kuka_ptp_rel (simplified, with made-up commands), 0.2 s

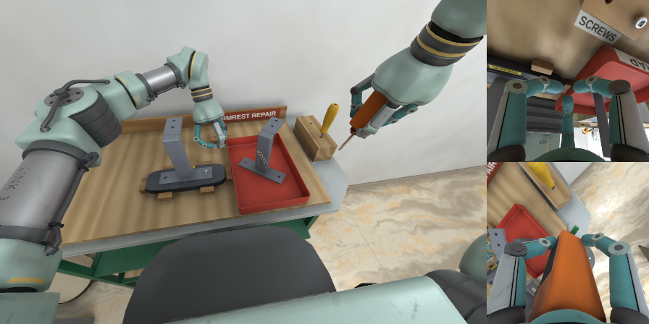R joints 131 64 -90 127 -119 132 -6, 372 -321 1099, 28 -8 -96, -90 -36 -23, 41, tips 0 -28 145, 28 16 146, -23 12 146. L joints 95 8 -92 57 -105 124 -26, 523 11 931, -38 -15 -91, 77 -59 -23, 19, tips 0 18 133, 15 -9 133, -15 -9 133. Torso joints 283. Base. Head -8 48. Camera 104 -14 1316, 66 -10 -75, -15 -99 0

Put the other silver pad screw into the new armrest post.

R: GRIP(26.4)
L: PTP_REL {A1 -0.57, A2 -0.43, A3 1.66, A4 -2.68, A5 -0.33, A6 -2.08, A7 6.40}
L: GRIP(18.8)
